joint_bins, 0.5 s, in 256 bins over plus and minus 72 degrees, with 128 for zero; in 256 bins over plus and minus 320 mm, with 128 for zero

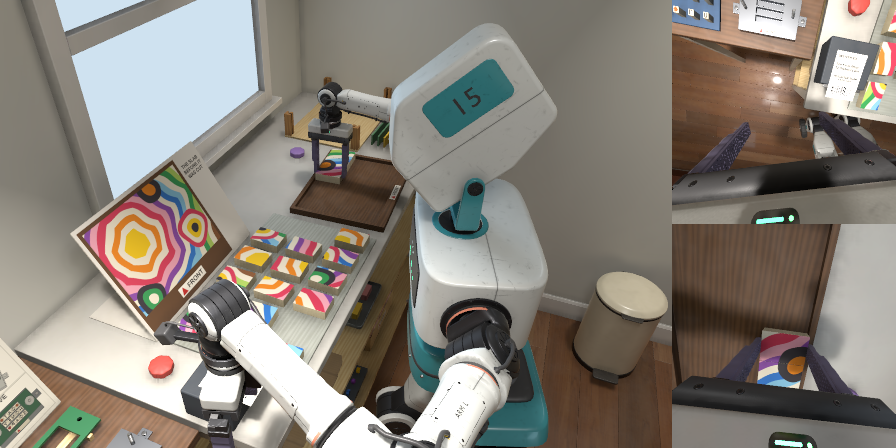R joints 109 87 -105 67 -90 94 -95, 362 -668 894, 0 0 -100, 97 -25 0, 81. L joints 132 61 -110 100 -68 104 -142, 419 340 1052, 0 0 -100, 0 -100 0, 128. Torso joints 302. Base. Camera 244 796 1805, 5 -79 -61, -100 -7 1

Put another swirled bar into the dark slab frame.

128 128 128 128 128 128 128 188 128 128 128 128 128 128 128 255 128 128 128 128
